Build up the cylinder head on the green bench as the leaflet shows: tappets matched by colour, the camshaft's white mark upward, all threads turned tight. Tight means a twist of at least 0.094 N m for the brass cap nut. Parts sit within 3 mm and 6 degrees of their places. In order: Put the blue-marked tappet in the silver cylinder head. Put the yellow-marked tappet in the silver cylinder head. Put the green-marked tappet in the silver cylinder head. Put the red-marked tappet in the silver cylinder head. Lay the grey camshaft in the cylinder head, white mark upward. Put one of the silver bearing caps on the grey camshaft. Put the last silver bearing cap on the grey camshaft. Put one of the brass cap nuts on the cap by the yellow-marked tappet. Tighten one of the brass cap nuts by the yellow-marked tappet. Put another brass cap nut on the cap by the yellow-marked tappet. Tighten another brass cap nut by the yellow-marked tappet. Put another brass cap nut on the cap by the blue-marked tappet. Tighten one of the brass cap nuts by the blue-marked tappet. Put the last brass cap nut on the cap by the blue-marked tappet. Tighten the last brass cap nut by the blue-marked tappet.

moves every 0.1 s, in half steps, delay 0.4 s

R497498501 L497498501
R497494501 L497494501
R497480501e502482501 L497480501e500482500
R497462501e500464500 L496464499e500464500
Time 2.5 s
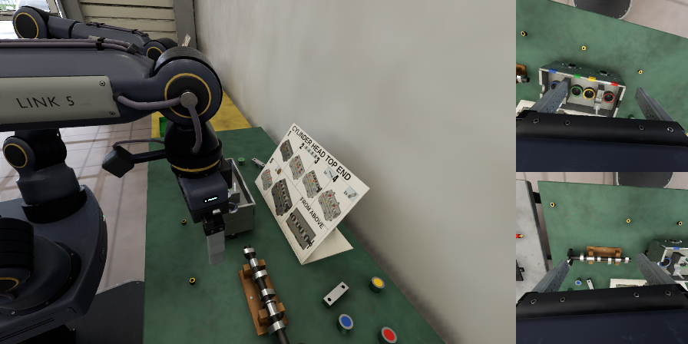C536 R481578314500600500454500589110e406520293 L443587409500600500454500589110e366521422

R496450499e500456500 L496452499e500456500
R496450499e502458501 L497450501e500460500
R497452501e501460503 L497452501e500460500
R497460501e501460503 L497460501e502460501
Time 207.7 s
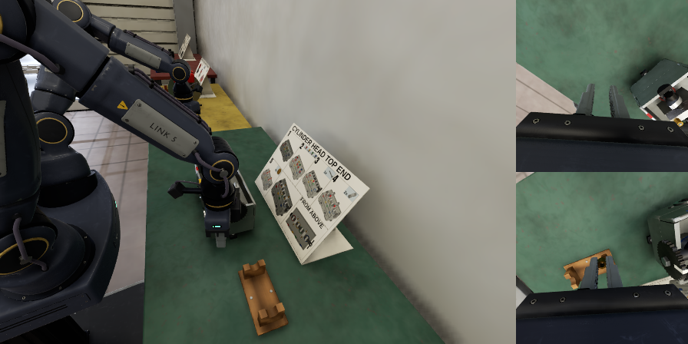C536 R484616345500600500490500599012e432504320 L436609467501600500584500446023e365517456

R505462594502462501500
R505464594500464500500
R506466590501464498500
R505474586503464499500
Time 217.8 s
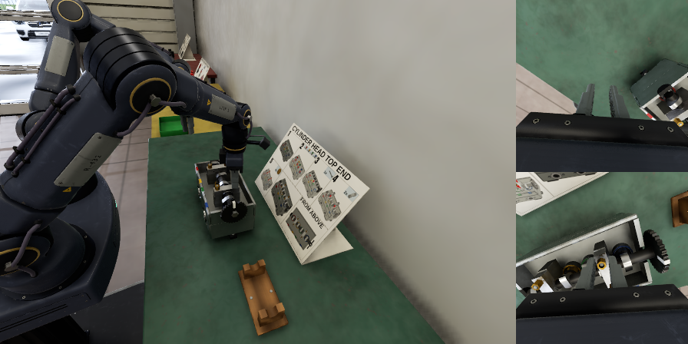C536 R488619397500600499519499402021e457523335 L436609467501600500584500446023e365516456

hold
hold
hold
hold
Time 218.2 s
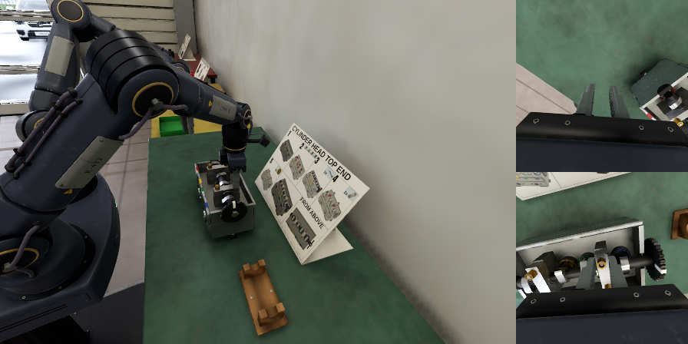C536 R488619397500600500523500403021e458523334 L436609467501600500584500446023e365516456

hold
hold
hold
R499500497500524500500
R499500497500566500500
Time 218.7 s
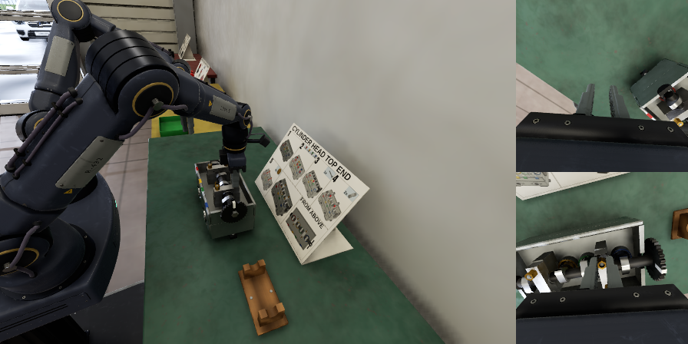C536 R488619397500600500522500403012e458523334 L436609467501600500584500446023e365516456

R499498497500594500500
R499498497500606500500
R499498497500606500500
R499498497500604500500
R499498497500604500500
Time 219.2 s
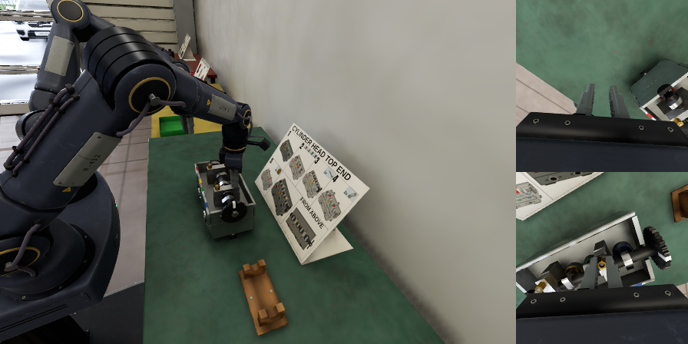C536 R488619397500600500480500402012e455522336 L436609467501600500584500446023e365516456

R499498497500606500500
R499498497500604500500e473494529
R499498497500604500500
R499498497500606500500
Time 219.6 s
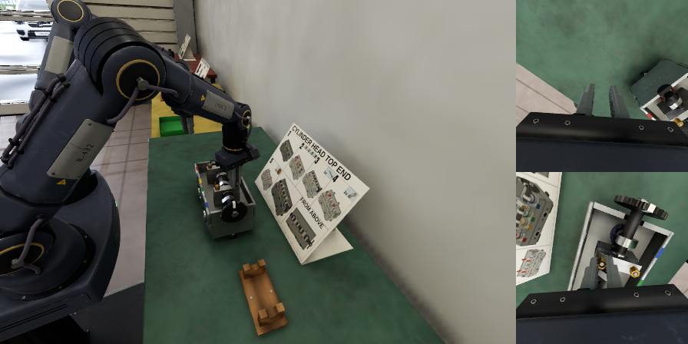C536 R488619397500600500415500447012e451520340 L436609467501600500584500446023e365516456

R499498497500606500500
R499498497500604500500
R497498497500604500500
R497498497500602500500
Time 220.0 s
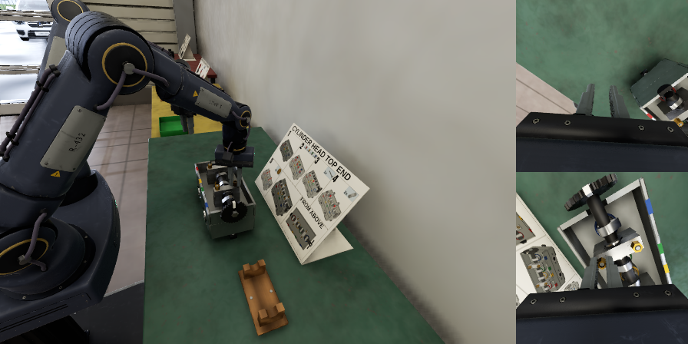C536 R488619397500600500403500525012e445518346 L436609467501600500584500446023e365517455

R497498497500606500500
R497498497500606500500
R497498497500606500500
R497498497502604501500e474508534
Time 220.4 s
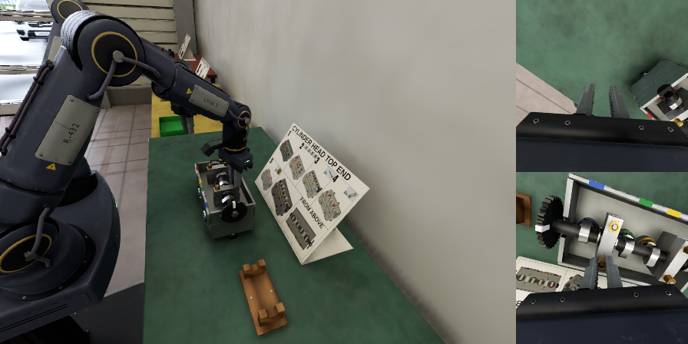C536 R488619397501600500450500586012e440517351 L436609467501600500584500446023e365517456

R497498497502608501500
R496498499500606500500
R498498499500606500500
R498496499502604501500
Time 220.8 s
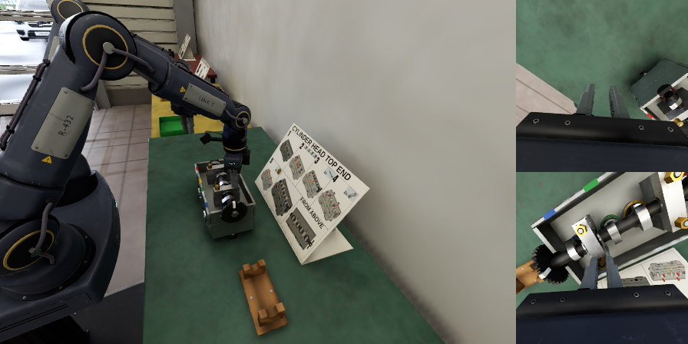C536 R488619397501600500528500596012e434518358 L436609467501600500584500446023e365517455

R498496499502606501500
R498496499500606500500
R498496499500604500500
R498496499501580498500
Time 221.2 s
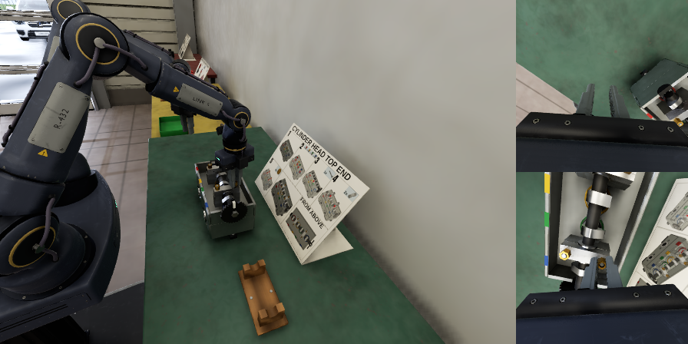C536 R488619397500600500589500546012e428520364 L436609467501600500584500446023e365517455

R498496499501536498500
hold
hold
R498496499502500501510
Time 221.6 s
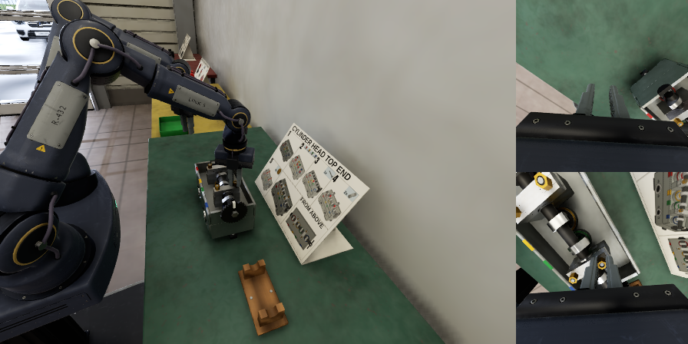C536 R488619397500600499597500475012e423524370 L436609467501600500584500446023e365517456

R498496499502500501509
hold
hold
hold
R499500496500498500500
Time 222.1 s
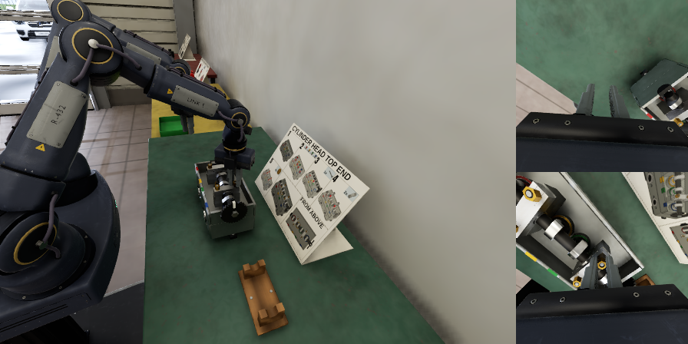C536 R488619397500600500595500470012e423524370 L436609467501600500584500446023e365517456

R499500496500492500500
R499500496500456500500e508498494
R499500496500416500500
R501498498500398500500
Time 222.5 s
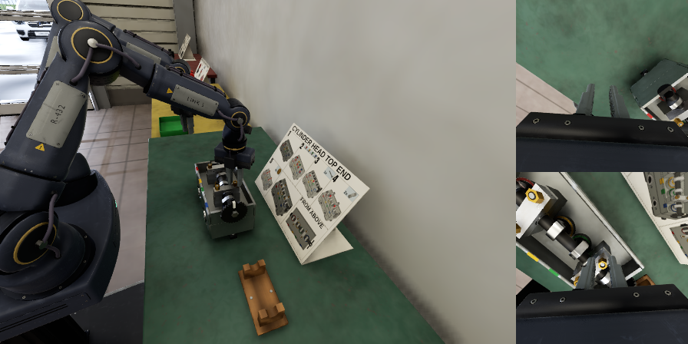C536 R487619397500600500596500470021e423524370 L435609467501600500584499446023e365517456

R501498498500394500500
R499498497500394500500
R499498496500394500500
R499498496500394500500
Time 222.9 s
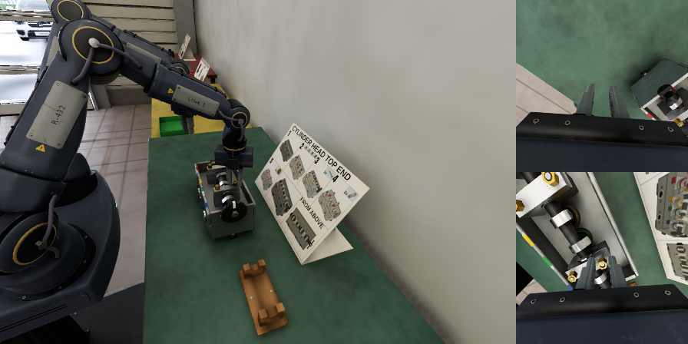C536 R488619397500600500599500513021e426522367 L435609467501600500584499446023e365517456

R499498497500396500500
R499500497500394500500
R499498497500394500500
R499498497500396500500
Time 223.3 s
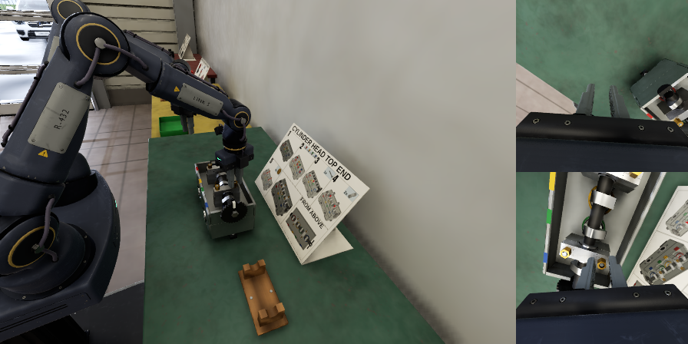C536 R488619397500600500559500581021e432519360 L436609467501600500584499446023e365517456

R499498497500394500500e524500478
R499500497500394500500
R499498497500398500500
R499498497500396500500
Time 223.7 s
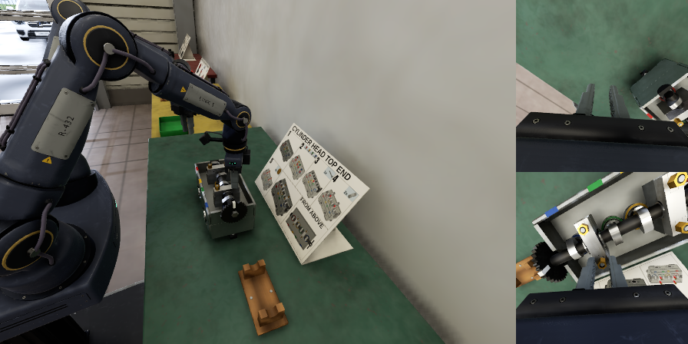C536 R488619397500600500483500598021e438517353 L436609467501600500584499446023e365517456

R499500497500396500500
R499500497500394500500
R499498497500394500500
R499498497500394500500
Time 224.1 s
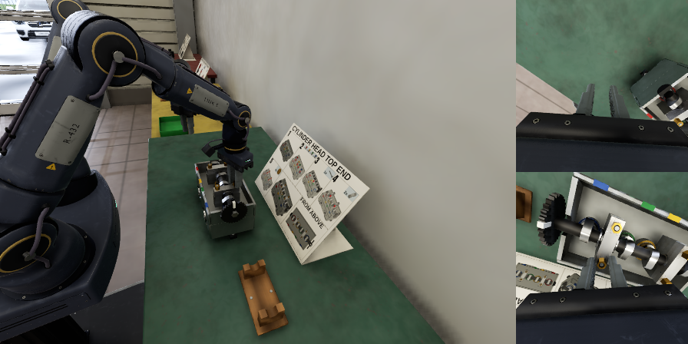C536 R488619397500600500417500556021e443518348 L436609467501600500584499446023e365517456

R499498497500396500500
R499498497500396500500
R499500497500394500500e520510485
R499500497500396500500
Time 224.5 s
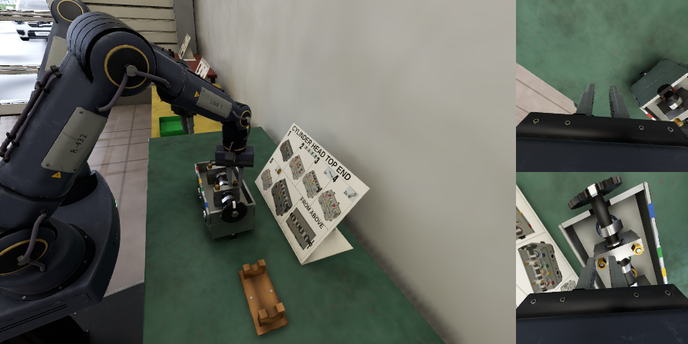C536 R488619397500600500402500478021e449519342 L436609467501600500584499446023e365517456

R498498499500396500500
R498498499500396500500
R499500497500402500500
R499500497500438500500
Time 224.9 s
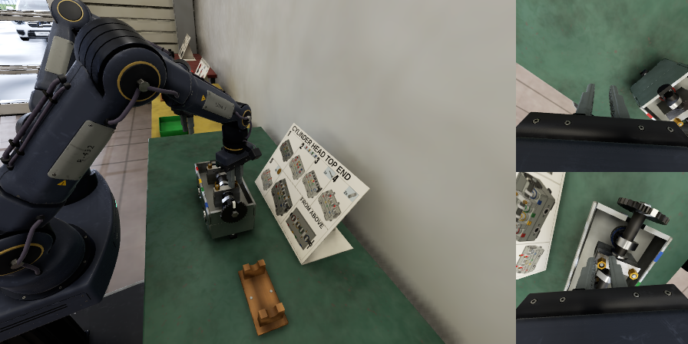C536 R488619397500600500449500414021e454521338 L436609467501600500584499446023e365516456

hold
hold
R499498497502500501479
hold
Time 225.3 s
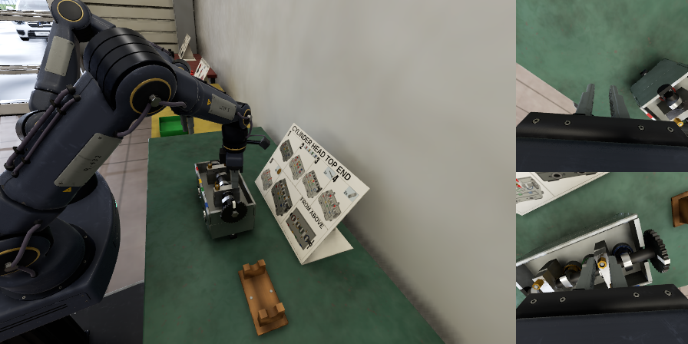C536 R488619397500600500519500402021e458524334 L436609467501600500584500446023e365517456

hold
hold
hold
hold
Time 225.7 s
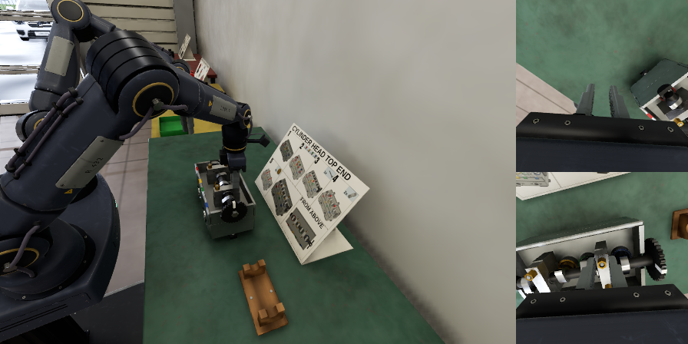C536 R488619397500600500523500403021e458524334 L436609467501600500584500446023e365517456

R499498497500508500500
R499500497500546500500
R499500497500584500500
R499498497500600500500
R499498497500606500500
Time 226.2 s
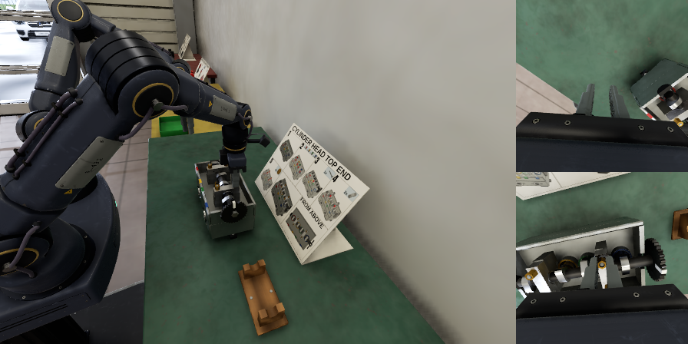C536 R488619397500600500522500402012e458523334 L436609467501600500584500446023e365517456

R499498497500606500500
R499498497498604499500
R499498497498604499500
R499498497500606500500e474492527
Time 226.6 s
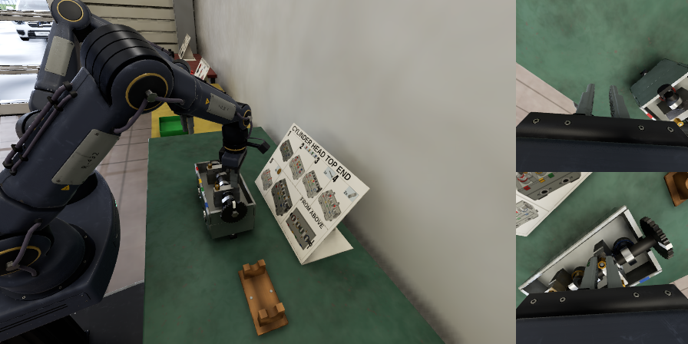C536 R488619397500600500460500408012e454521338 L436609467501600500584500446023e365517456

R499498497500604500500
R499498497500604500500
R499498497500604500500
R499498497500604500500
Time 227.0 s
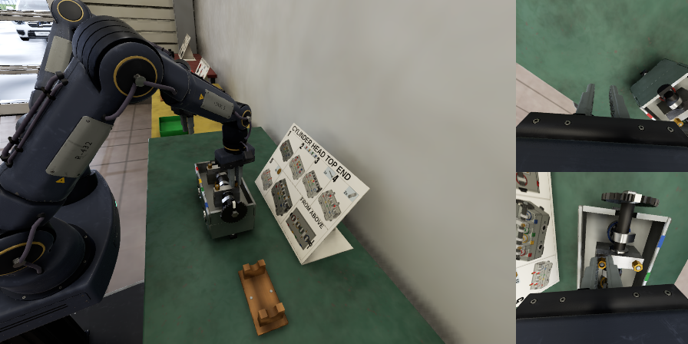C536 R488619397500600500406500466012e448519343 L436609467501600500584500446023e365517456

R499498497500604500500
R499498497500608500500
R499498497500606500500
R499498497500604500500
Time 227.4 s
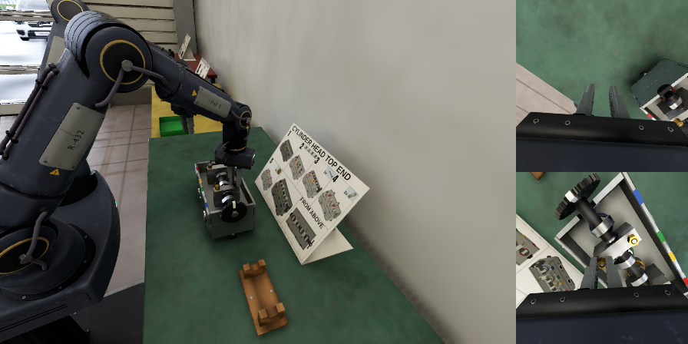C536 R488619397500600500410500543012e443518348 L436609467501600500584500446023e365517456

R499498497500604500500e472504533
R499498497500604500500
R499498497500604500500
R499498497500604500500
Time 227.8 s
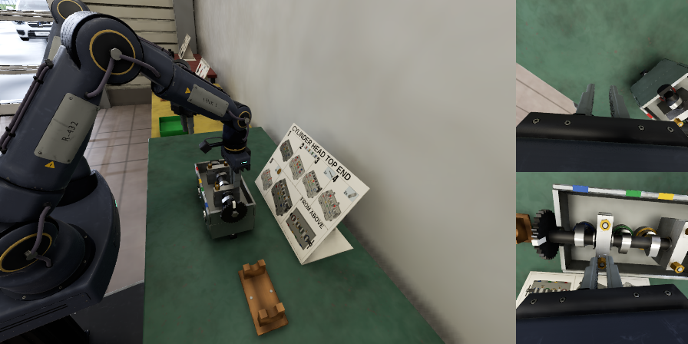C536 R488619397500600500469500595012e438518353 L436609467501600500584500446023e365517456

R499498497500606500500
R499496497500606500500
R499496497500606500500
R498496499501606498500e472518535
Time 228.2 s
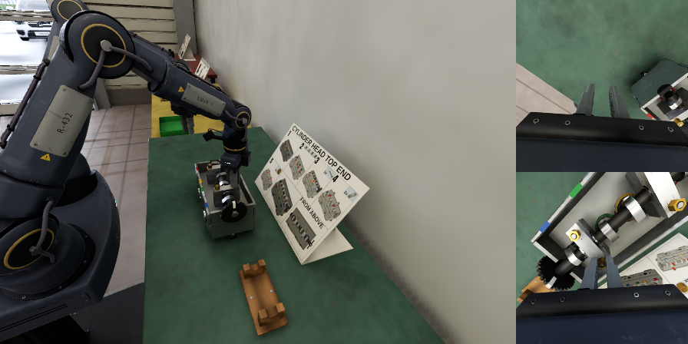C536 R488619397500600500547500588012e432519360 L436609467501600500584500446023e365516456

R498496499501604498500
R498496499500600500500
R498496499500560500500
hold
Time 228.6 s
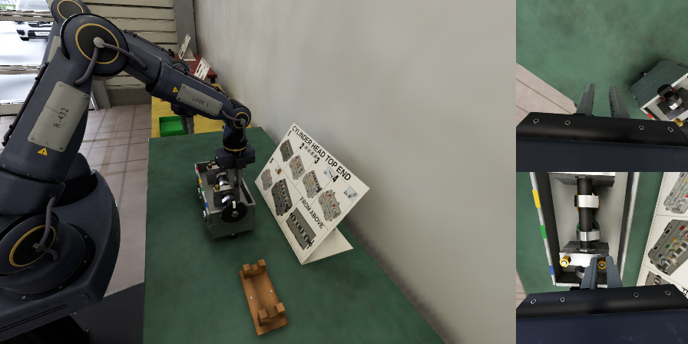C536 R488619397500600500596500528012e426522367 L436609467501600500584500446023e365517456

hold
hold
R498496499500500500510
R498496499500500500509
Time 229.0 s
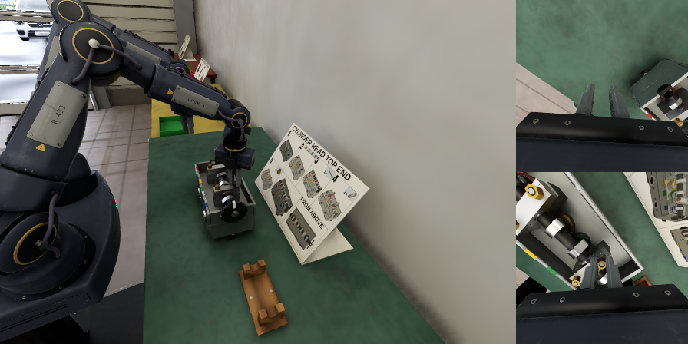C536 R488619397500600500596500471012e423524371 L436609467501600500584500446023e365517456

hold
hold
hold
hold
R499500496500476500500
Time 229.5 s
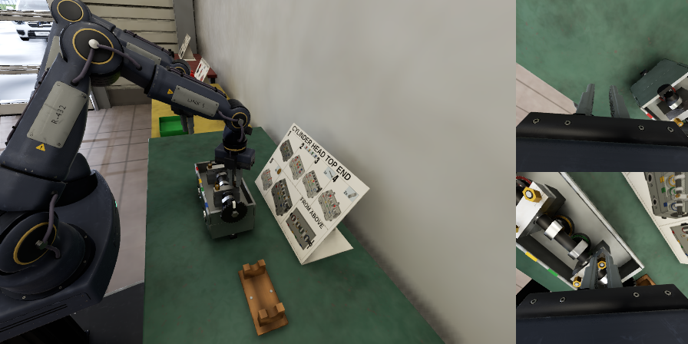C536 R488619397500600499595500470012e423524371 L436609467501600500584500446023e365517456

R499500496500432500500
R499500496500404500500
R499498496500396500500
R499498497500394500500
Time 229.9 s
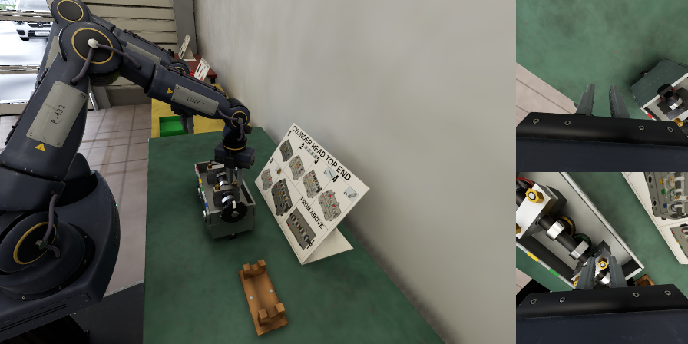C536 R488619397500600500596500473021e423524370 L435609467501600500584499446023e365517456

R499498497500394500500e525490475
R499498496500394500500
R499500497500394500500
R501500498500396500500
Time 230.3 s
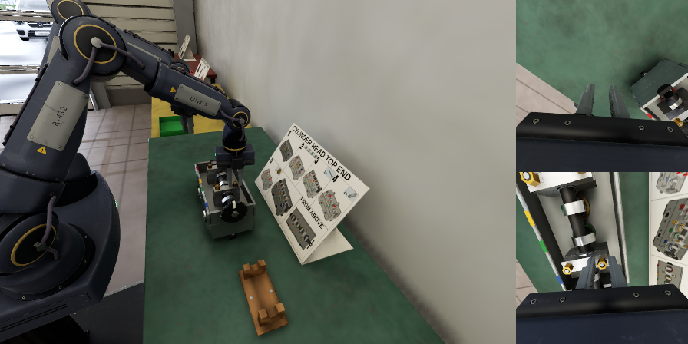C536 R488619397500600499591500542021e429520364 L436609467501600500584499446023e365517456

R501498498500394500500
R499498497500396500500
R499498497500396500500
R499498497500394500500
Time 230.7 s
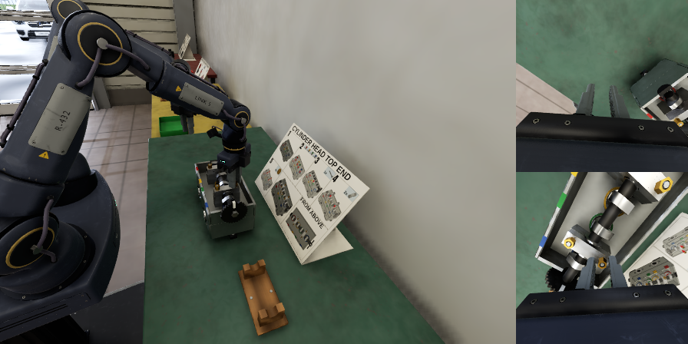C536 R488619397500600500532500595021e434518357 L436609467501600500584499446023e365516456

R499498497500396500500e521504480
R499498497500396500500
R499500497500394500500
R499498497500396500500
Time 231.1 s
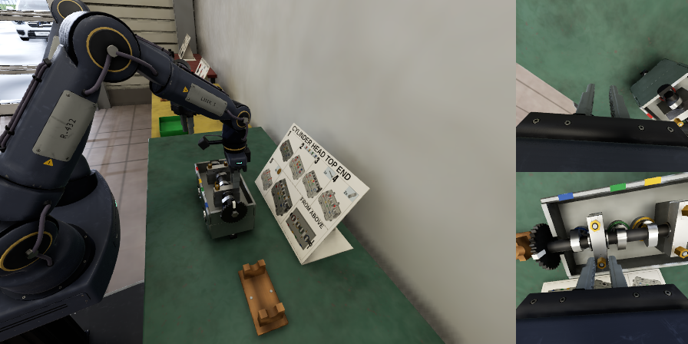C536 R488619397501600500453500588021e440517351 L436609467501600500584499446023e365516456

R499498497500394500500
R499498497500394500500
R499500497498396499500
R499500497500396500500
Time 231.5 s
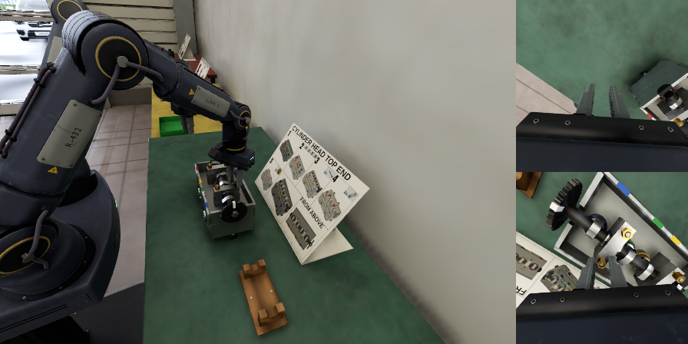C536 R488619397500600500404500528021e445518345 L436609467501600500584499446023e365517455

R499500497500396500500
R499498497500396500500
R497498497500396500500
R499500497500396500500
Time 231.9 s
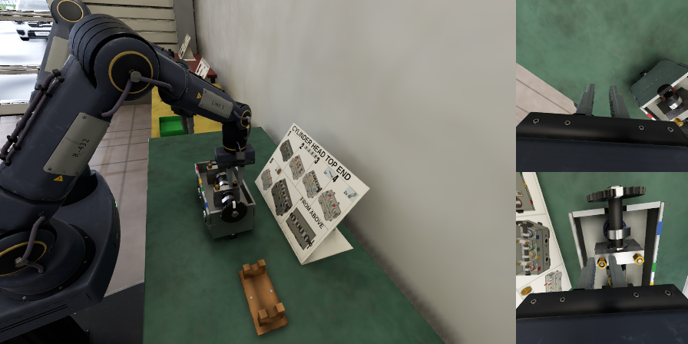C536 R488619397500600500414500450021e451520340 L436609467501600500584499446023e365517455

R499500497500394500500e519512487
R498498499500418500500
R498498499500462500500
hold
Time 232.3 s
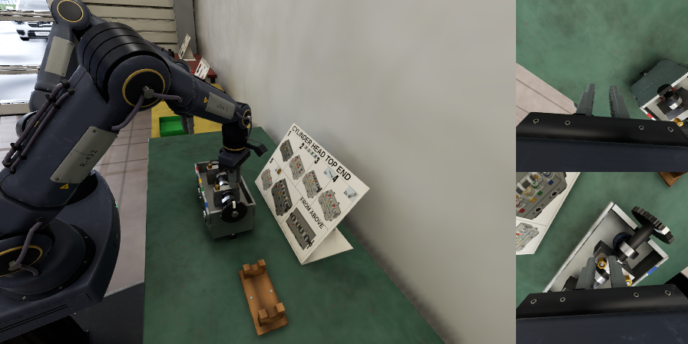C536 R488619397500600500476500403021e456523336 L436609467501600500584499446023e365517455

hold
R499498497500500500479
hold
hold
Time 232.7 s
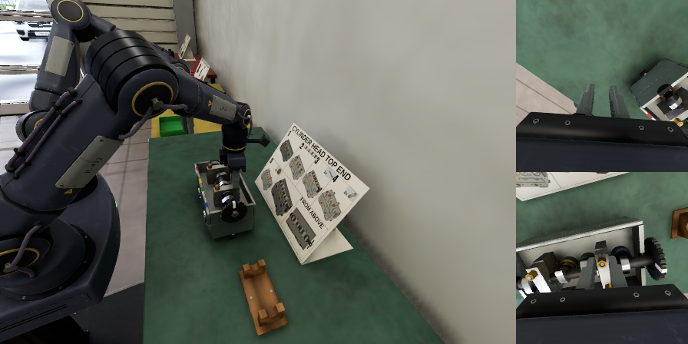C536 R488619397500600500523500403021e458524334 L436609467501600500584500446023e365517456

hold
hold
hold
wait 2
R499500497500524500500
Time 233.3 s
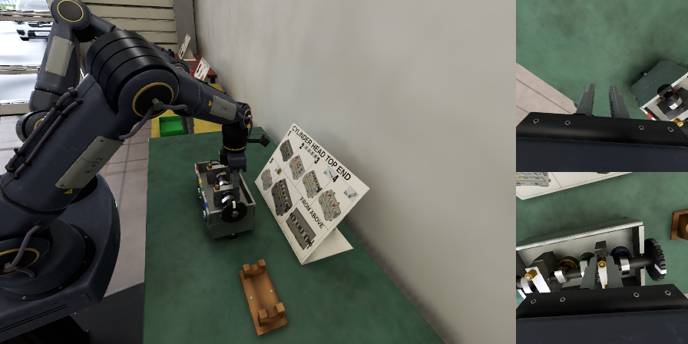C536 R488619397500600499523500403012e458524334 L436609467501600500584500446023e365517456

R499500497501568498500
R499500497501596498500
R499500497500604500500
R499500497500606500500
R499500497500604500500
R499498497500606500500
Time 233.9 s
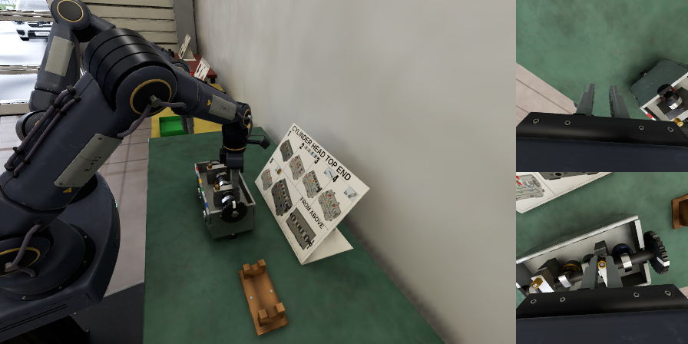C536 R488619397500600500489500401012e455522336 L436609467501600500584500446023e365517456

R499498497500604500500
R499498497500606500500
R499498497500608500500
R499498497500604500500e473494529
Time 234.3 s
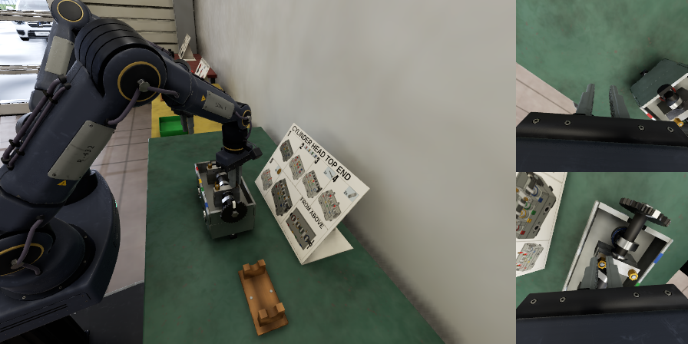C536 R488619397500600500421500439012e451520341 L436609467501600500584500446023e365517456

R499498497500604500500
R499498497500604500500
R499498497500604500500
R499498497500604500500
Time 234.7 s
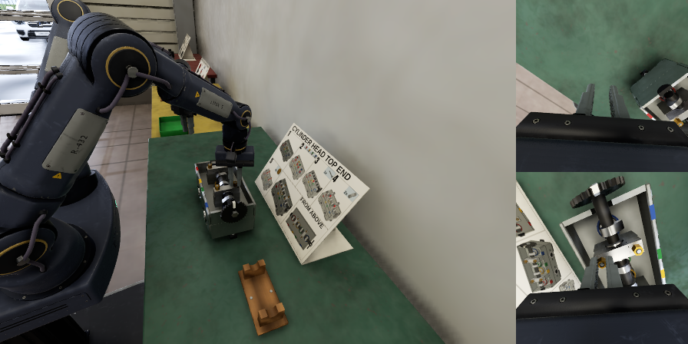C536 R488619397500600500401500515012e445518346 L436609467501600500584500446023e365517456

R499498497500604500500
R499498497500606500500
R499498497500604500500
R499498497500604500500
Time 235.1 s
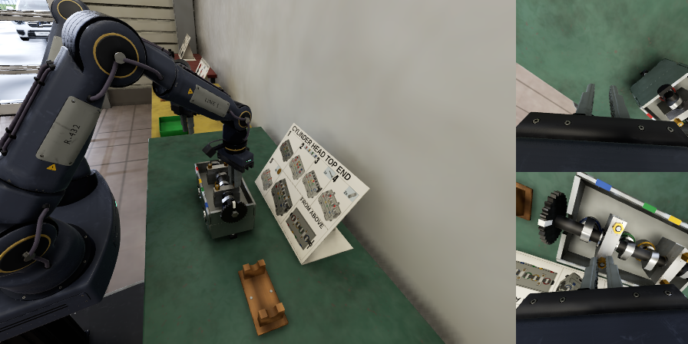C536 R488619397500600500442500581012e440517351 L436609467501600500584500446023e365517456

R499498497500604500500e470510534
R499498497500606500500
R499498497500608500500
R499498497500606500500
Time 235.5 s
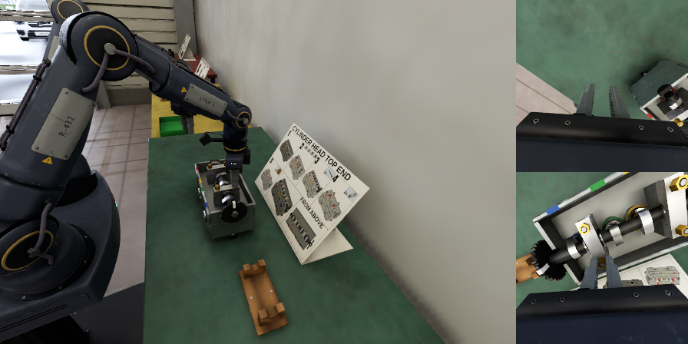C536 R488619397500600500518500598012e435518357 L436609467501600500584500446023e365517456

R499498497500604500500
R499498497500606500500
R499496497500602500500
R499496497500582500500
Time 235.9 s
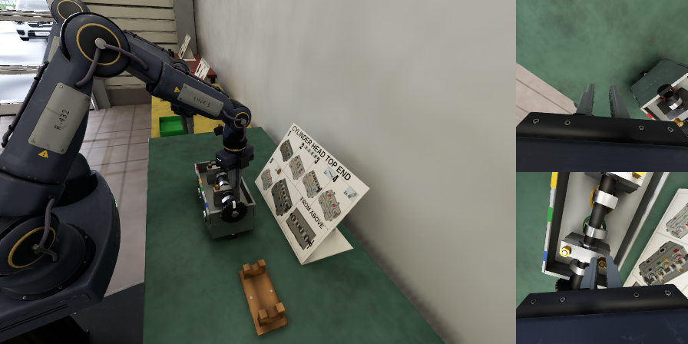C536 R488619397500600500584500555012e428520364 L436609467501600500584499446023e365517455

R499496497498540499500
hold
R499496497500500500500
hold
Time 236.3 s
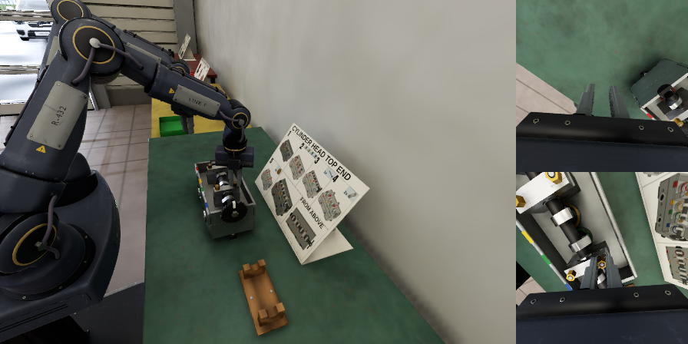C536 R488619397500600500598500480012e424524370 L436609467501600500584500446023e365517455

R499496497500500500510
R499496497500500500509
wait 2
R499500497500476500500
R499500497500434500500
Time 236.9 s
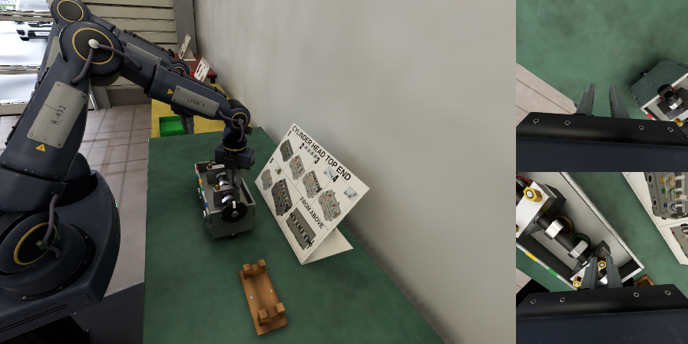C536 R488619397500600500596500470012e423524370 L436609467501600500584499446023e365517455

R499500496500404500500
R499500496500396500500e523488476
R499498497500394500500
R499498497500396500500
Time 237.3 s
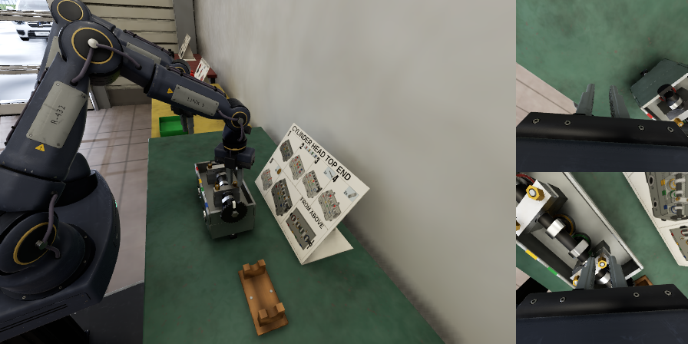C536 R488619397500600500599500485021e425523368 L435609467501600500584499446023e365517456

R499498497500394500500
R499498497500394500500
R499498497500394500500
R499498497500396500500
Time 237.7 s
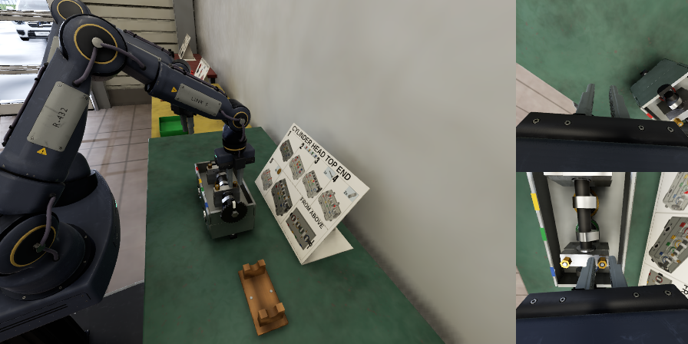C536 R488619397500600500581500559021e430520362 L436609467501600500584499446023e365517456

R499500497500396500500
R501498498500394500500
R499498497500396500500
R499498497500396500500e523502480
